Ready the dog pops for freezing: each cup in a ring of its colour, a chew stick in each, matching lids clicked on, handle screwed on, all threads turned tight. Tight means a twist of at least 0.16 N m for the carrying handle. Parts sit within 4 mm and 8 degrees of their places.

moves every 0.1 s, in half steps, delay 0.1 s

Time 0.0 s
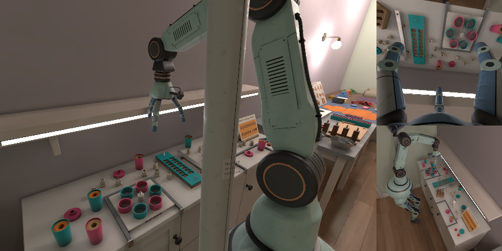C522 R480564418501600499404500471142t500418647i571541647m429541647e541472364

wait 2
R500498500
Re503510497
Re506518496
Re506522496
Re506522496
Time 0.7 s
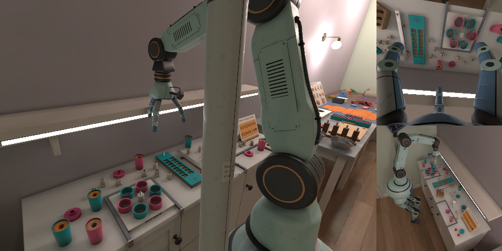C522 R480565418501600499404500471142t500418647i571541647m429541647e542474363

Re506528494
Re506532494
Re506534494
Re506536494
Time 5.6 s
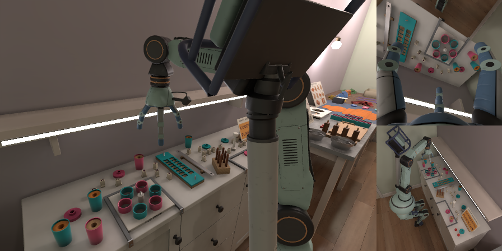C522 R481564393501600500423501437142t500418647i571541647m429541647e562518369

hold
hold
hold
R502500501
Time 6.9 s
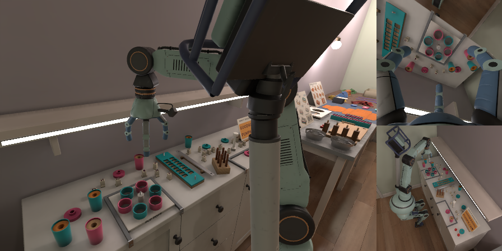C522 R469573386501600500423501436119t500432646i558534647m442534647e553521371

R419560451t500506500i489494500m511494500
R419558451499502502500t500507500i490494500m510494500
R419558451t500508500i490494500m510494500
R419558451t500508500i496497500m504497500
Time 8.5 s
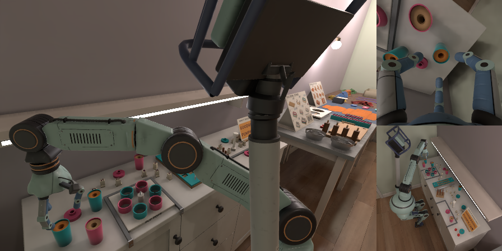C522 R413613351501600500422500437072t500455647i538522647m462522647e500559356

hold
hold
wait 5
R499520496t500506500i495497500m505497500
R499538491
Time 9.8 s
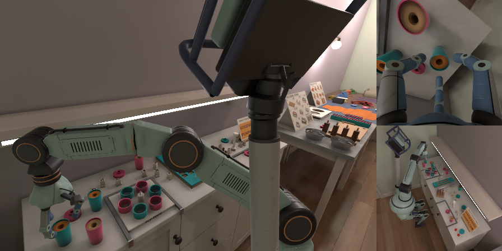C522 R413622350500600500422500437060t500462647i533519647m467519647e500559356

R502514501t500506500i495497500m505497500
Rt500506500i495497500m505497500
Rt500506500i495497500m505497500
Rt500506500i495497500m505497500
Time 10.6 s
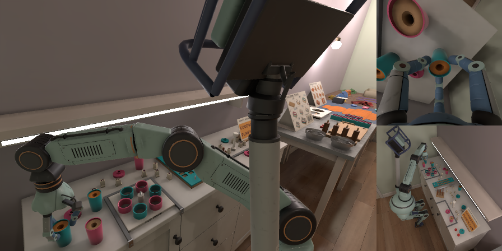C522 R413626350500600500422500437041t500473648i525515647m475515647e500559357

Rt500512495
R500498500
R500490500
R500480500t500511496
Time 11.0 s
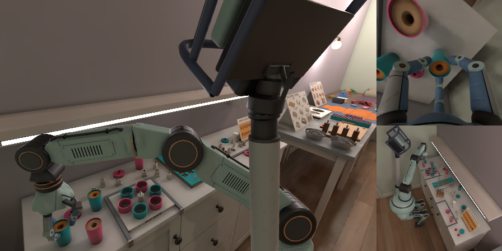C522 R413626350500600500422500437039t500474647i524514646m476514646e500559357

R500468500
R500458500
R506440502
R517426507
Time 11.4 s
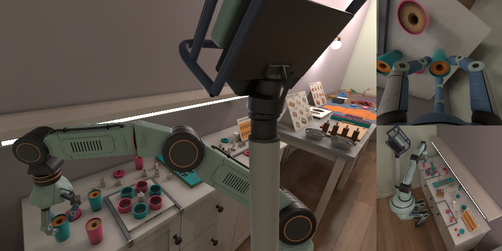C522 R413620350500600500422500438039t500474647i524514646m476514646e500559356

R536418518
R556426529
R572440536
R581454541
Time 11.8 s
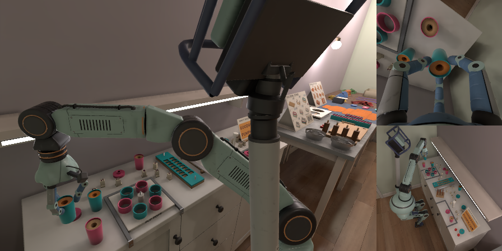C522 R421604354500600500422500438039t500474647i524514646m476514646e507549359

R587472543
R591484544
R593498545
R590510546
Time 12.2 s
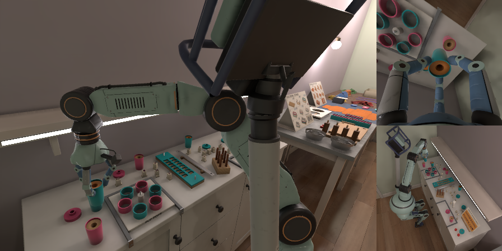C522 R440597363500600500422500438039t500474647i524514646m476514646e527532366

R588524545
R583536542
R565546532
R543552522i485493494m513491494
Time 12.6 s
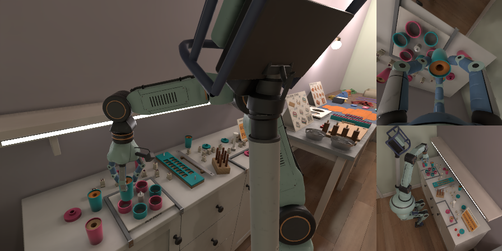C522 R459602373500600500422499438039t500474647i524514646m476514646e545523370

R524546512
R509530505
R502514501
hold
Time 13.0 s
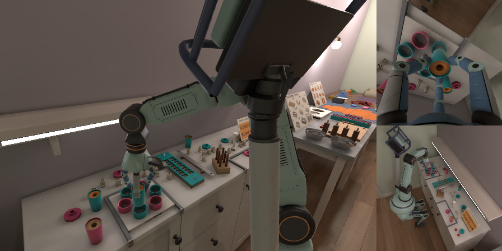C522 R465611376500600500422500438039t500474647i524514646m476514646e548522371

R500500500
hold
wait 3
R502512501
R504524501
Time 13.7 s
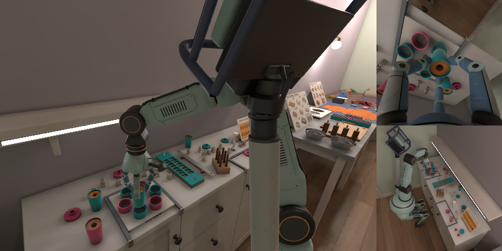C522 R465612376500600500422500438039t500474647i524514646m476514646e548522371

R502526501499500502500
R502524501
R502526501
R500530500
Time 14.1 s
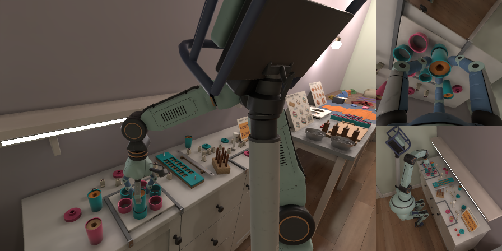C522 R466617376500600500422499437039t500474647i524514646m476514646e547523371

R500528500
R500522500
R500510500
hold
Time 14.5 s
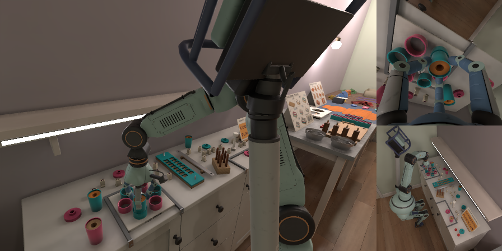C522 R466623376500600500422499438039t500474647i524514646m476514646e545524371

hold
Rt500508497i490494496m511494496
R500498500t500503499i496498499m504498499
R500488500t500499500i501501500m499500500
R497476497t500497500i502502500m497501500
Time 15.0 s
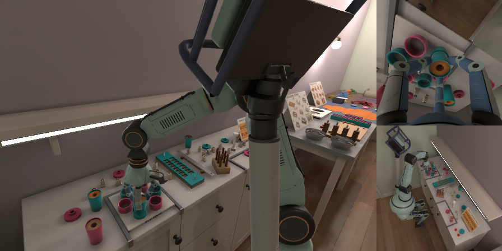C522 R466623376500600500422499438040t500474647i524514646m475515646e545524371

R485460487t500495500i504502500m496502500
R468450475t500482500i515508500m485508500
R445454457i513507500m488507500
R426466442t500489500i509505500m492505500
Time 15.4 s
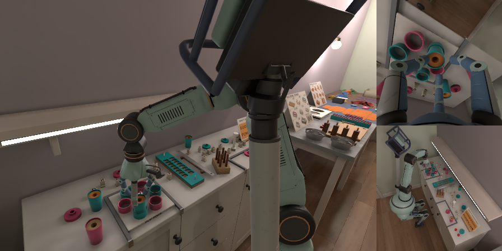C522 R463615373499600500422499437053t500466647i529518647m470517647e545523370

R417482433
R417496433500500500500
R424514442
R439526453500500500500
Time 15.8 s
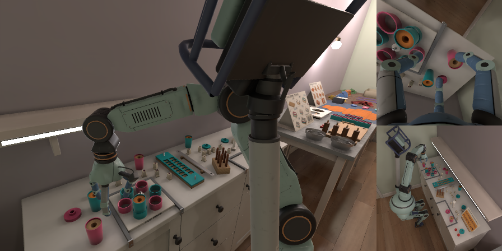C522 R445611360500600500422500437073t500455647i538522647m462522647e530530366

R462530469
R483528486
R497516497
hold
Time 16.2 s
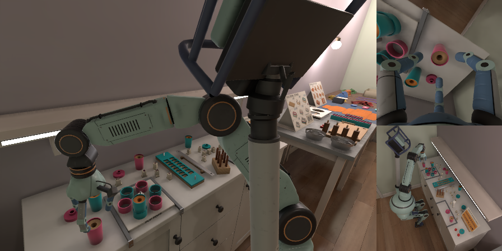C522 R436616352501600500422501437073t500455647i538522647m462522647e521536362

R500500500
hold
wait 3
R500514500t500505500i496497500m505497500
R500528500
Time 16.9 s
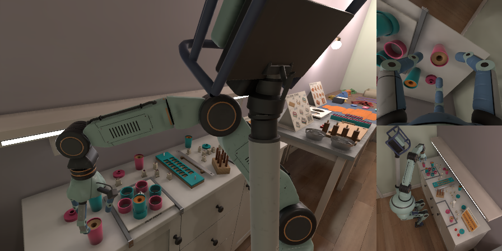C522 R436617352500600500422500437073t500455647i538522647m462522647e521536362

R501532498t500506500i496497500
R503530499t500506500i495497500m505497500
R500526500t500506500i495497500m505497500
R499520502t500506500i495497500m505497500
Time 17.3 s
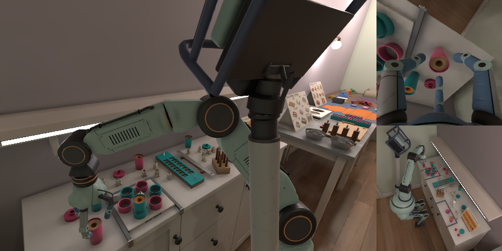C522 R437624352500600500422500437061t500462647i534519647m467519647e520537362

Rt500506500i495497500m505497500
R500502500t500506500i495497500m505497500
Rt500506500i495497500m505497500
Rt500506500i495497500m505497500
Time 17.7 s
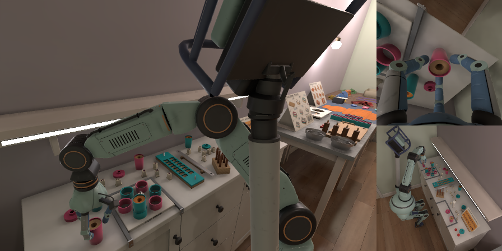C522 R436626352500600500422500437047t500469647i528516647m473516647e519538362

Rt500501500i498499500m502499500
Rt500505498i494497498m506497498
Rt500509496i489493495m511493495
Rt500512495i485491493m515491493
hold
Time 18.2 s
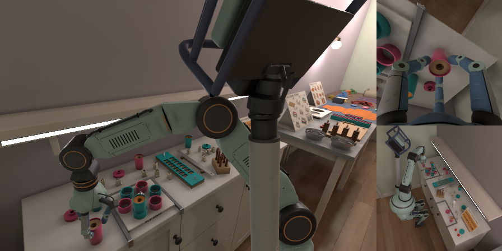C522 R436626352500600500422500437041t500472647i525515647m476514647e519538362

R500498500
R500490500
R500480500
R500470500
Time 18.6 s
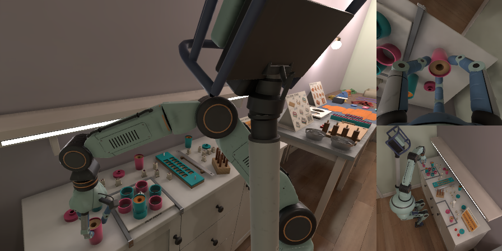C522 R436625352500600500422500437040t500473646i525514646m476514646e519538362

R501460503
R510448516
R519442533
R528448557
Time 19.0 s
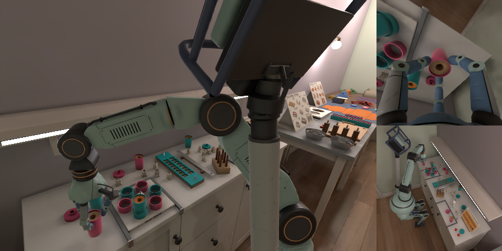C522 R437617354500600500422500437040t500473646i525514646m476514646e522535363

R535460574
R541476582
R541490582
R535508572
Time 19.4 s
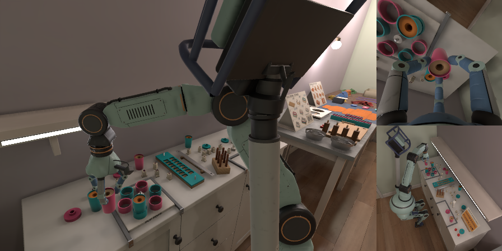C522 R444608369500600500422500437040t500473646i525514646m476514646e530530368

R528522555
R517528533m515493494
R506524513
R501512503
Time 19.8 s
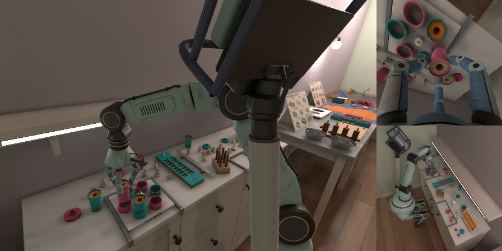C522 R451612381500600500422500437040t500473646i525514646m476514646e535529372

hold
R500500500
hold
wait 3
R497510501
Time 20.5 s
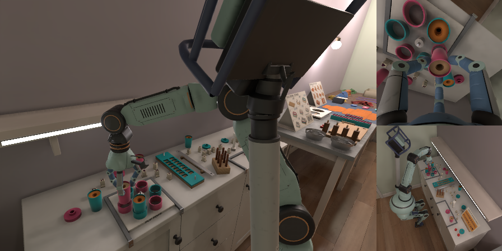C522 R451614381500600500422500437040t500473646i525514646m476514646e534529372

R497522501
R497530501
R499532502
R500532500
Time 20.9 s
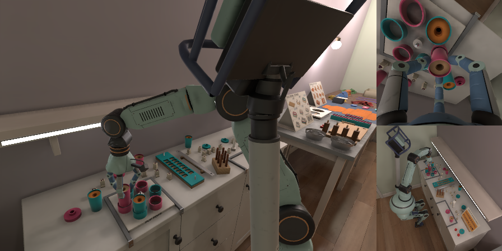C522 R450618381500600500422500437040t500473646i525514646m476514646e533530372

R500528500
R500516500
hold
hold
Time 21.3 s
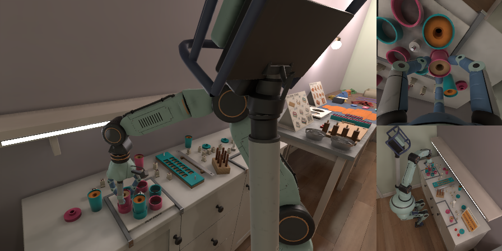C522 R450623382500600500422500437040t500473646i525514646m476514646e532531373

Rt500508497i489494496m511495496
R500498500t500503499i496498499m504498499
R500488500t500499500i501500500m499500500
R497478501t500497500i503501500m497501500
R487460500500506500500t500495500i504502500m496502500
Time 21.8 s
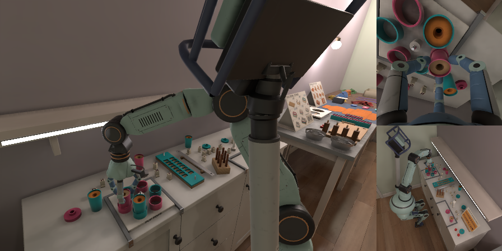C522 R450622382500600500422500437043t500472647i526515647m475515647e532530373

R472448502500512500500t500483500i514508500m486508500
R450454505500522500500t500485500i511507500m488507500
R429466504500530500500t500490500
R421482504500532500500
